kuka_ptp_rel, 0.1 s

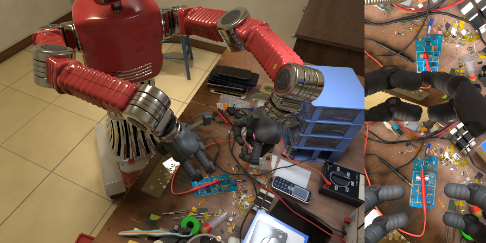R joints 128 -1 -106 39 135 -73 36, 732 86 123, 8 50 -86, 100 -3 8, 39, tips 18 -28 130, 18 28 131, -18 27 131, -18 -28 131. L joints 131 15 -121 30 -38 95 4, 743 196 121, -5 -33 -94, 99 -16 1, 0, tips 0 0 147, 18 -11 108, -18 -11 108, -18 11 108. Torso joints 164. Camera 1093 -91 692, -65 22 -73, 32 95 0

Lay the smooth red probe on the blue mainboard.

END
